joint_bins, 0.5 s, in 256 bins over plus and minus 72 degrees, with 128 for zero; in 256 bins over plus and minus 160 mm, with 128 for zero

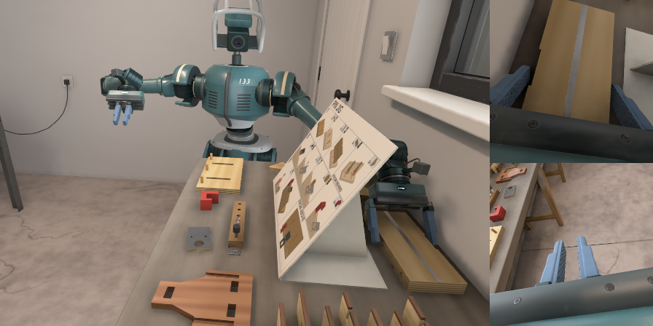R joints 71 77 -58 132 59 -55 -137, 490 -240 984, 81 29 -51, 34 -94 0, 18. L joints 62 39 -12 42 37 -59 -10, 688 575 858, 70 16 -69, 22 -98 -1, 110. Torso joints 265. Base. Camera 1320 368 1240, -90 -22 -37, -25 97 5

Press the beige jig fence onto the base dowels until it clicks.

128 128 128 128 128 128 128 41 136 124 126 115 127 133 123 255 128 128 128 128
